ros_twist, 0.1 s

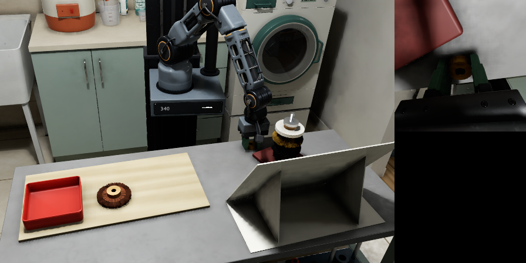R 427 244 15, 0 0 -100, 11 -99 0, 33. Camera 1489 -114 814, -82 12 -57, 12 99 4

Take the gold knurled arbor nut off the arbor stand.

twist: {linear: {x: 0.000, y: 0.000, z: 0.000}, angular: {x: 0.00, y: 0.00, z: 0.00}}
gripper: {position: 0.066}
